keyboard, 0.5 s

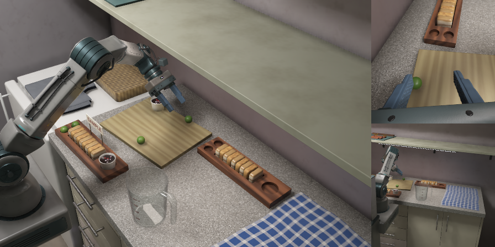R -35 866 1281, 61 66 -45, -57 -4 -82, 64. Base. Camera 979, 0 60 80, 100 0 0

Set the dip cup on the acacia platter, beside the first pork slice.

> a79 f1 w83 i4 q11 j4
